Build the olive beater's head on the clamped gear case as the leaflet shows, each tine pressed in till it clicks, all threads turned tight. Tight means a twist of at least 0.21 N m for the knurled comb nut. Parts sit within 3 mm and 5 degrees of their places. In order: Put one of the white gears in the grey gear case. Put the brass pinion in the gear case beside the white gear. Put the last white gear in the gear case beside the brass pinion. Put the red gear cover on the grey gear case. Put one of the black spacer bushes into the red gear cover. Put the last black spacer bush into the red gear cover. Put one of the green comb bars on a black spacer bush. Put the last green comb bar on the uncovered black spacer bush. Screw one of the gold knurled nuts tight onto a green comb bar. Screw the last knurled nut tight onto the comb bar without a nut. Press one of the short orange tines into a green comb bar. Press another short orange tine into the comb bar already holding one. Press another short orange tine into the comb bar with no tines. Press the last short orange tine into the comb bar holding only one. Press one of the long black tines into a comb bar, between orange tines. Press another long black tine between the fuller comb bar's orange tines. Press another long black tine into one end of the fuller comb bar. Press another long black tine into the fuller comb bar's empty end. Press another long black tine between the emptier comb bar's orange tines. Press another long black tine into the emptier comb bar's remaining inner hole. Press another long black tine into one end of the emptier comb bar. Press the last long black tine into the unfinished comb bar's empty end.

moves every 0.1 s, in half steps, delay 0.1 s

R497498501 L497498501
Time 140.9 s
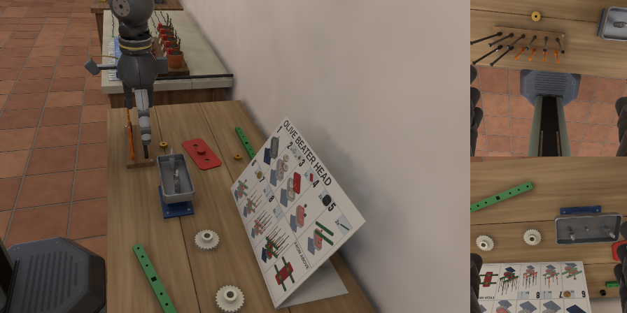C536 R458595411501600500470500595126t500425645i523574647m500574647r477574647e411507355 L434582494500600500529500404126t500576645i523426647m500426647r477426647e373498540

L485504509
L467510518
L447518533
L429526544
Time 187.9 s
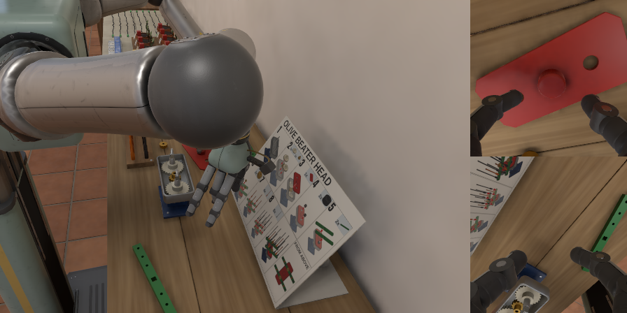C536 R508625386500600500446500416041t500470645i523599632m500529646r477603629e495533317 L484672505500600500496500400056t500540645i523399630m500467647r477399630e442558550

R543516440e481520469 Lt500498500i500499499m500499500r500499499
R528526462i500502498 Lt500496499m500499500
R513530482 Lt500503501i500498498m500485503r500498498
R503520493
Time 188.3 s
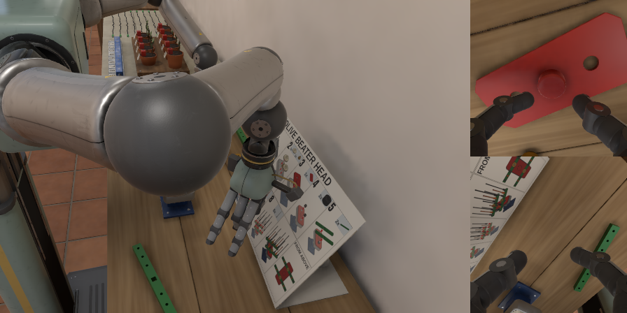C536 R518628373500600500446500416041t500470645i523598634m500529646r477603629e489537309 L484672505500600500496500400040t500533644i523399631m500475645r477399631e442558550

R498504499500500500500i500502498
Li500497497r500497497
Ri500503497
hold
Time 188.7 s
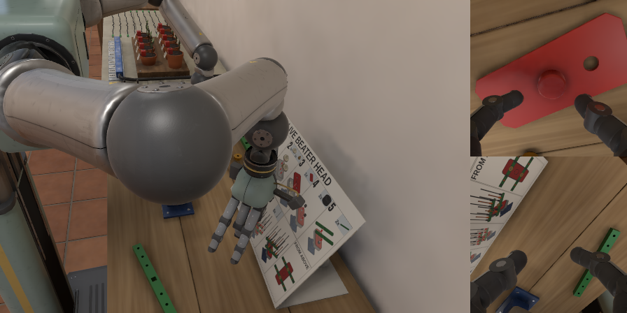C536 R519631372500600500446500416041t500470645i523595635m500529646r477603629e490539308 L484672506500600500496500400049t500535645i523400631m500467646r477400631e442558550

Ri500505496
hold
R498498504 L500500500
Ri500504496
Ri500504496
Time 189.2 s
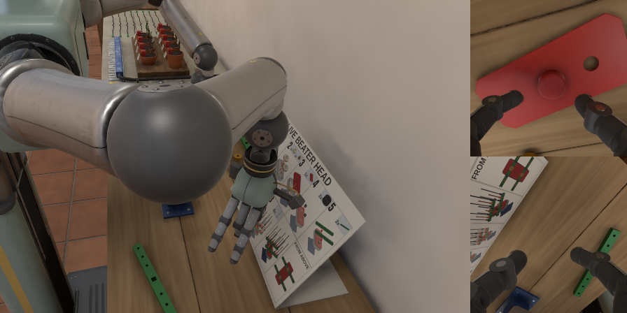C536 R519631372500600500446500416041t500470645i523599633m500529646r477603629e490539308 L484672506500600500496500400050t500535645i523400631m500467646r477400631e442558550

hold
hold
L500514496498500499500t500496500i500498498m500503500r500498498
L501530494t500493500m500506500
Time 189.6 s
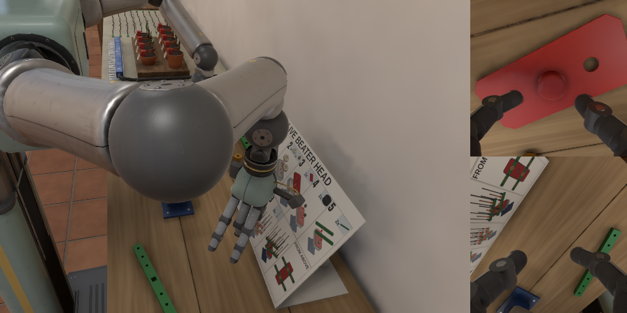C536 R519631373500600500446500416041t500470645i523599633m500529646r477603629e490538309 L484673505500600500496500400050t500535645i523400631m500467646r477400631e442558550

L500534496t500490500m500510500
L496526498t500488500m500511500e503524497
L496514498t500496499m500505499e497524501
R496498500 Lt500488497i500500499m500517495r500500499e497516501
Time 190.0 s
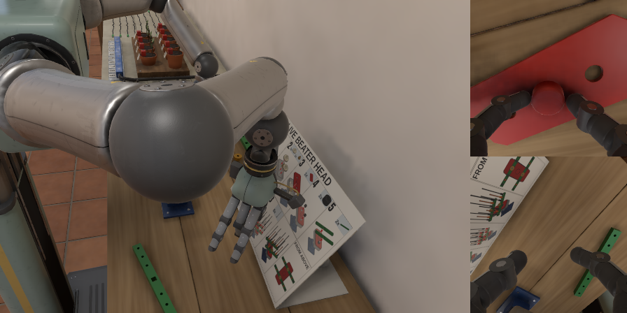C536 R519631373500600500446500416041t500470645i523599633m500529646r477603629e490539309 L484679504500600499496499400031t500525645i523400632m500476646r477400632e443563549

L497504501t500480492i500502502m500529487r500502502
Lt500475489i500505504m500536482r500505504
Lt500477490i500505504r500505504
L497498501t500476490i500506504m500535482r500506504
